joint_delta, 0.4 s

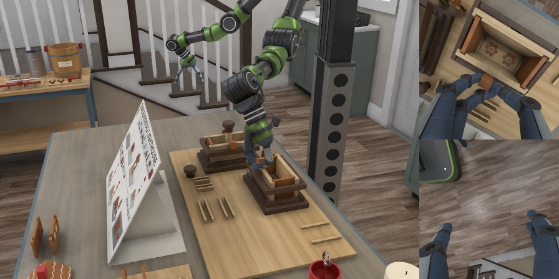R joints 18 38 39 -13 -115 -19, 568 -399 -15, 0 0 -100, 100 0 0, 126, tips 0 -75 146, 12 74 147, -12 74 147. L joints 62 50 41 -33 -80 -115, 340 825 120, -1 -14 -99, -59 80 -10, 0, tips 0 8 141, 12 -19 148, -12 6 140. Torso joints 813. Base. Camera 480 1823 699, -1 -90 -44, -100 2 -4

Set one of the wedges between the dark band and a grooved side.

R499499504500497501500 L501511449496532521500t500478487i500531486m500507496 B500500500
